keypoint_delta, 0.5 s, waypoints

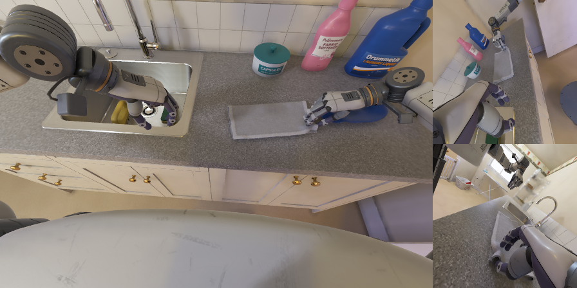R 337 451 353, -34 94 1, -94 -34 1, 30, tips 15 24 125, 23 69 125, 7 69 125, -10 40 66, -21 39 59. L -144 325 256, -5 100 -2, -91 -5 -40, 36, tips 15 -21 125, 24 -72 125, 6 -73 125, -10 -40 66, -21 -39 60. Base. Head 5 59. Camera 480, 0 86 51, 100 0 0

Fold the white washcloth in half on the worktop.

R500500500486495500515505500t500509500i500493500m500491500l500499500 L500500500t500500500r500500500l501500500 B500500500
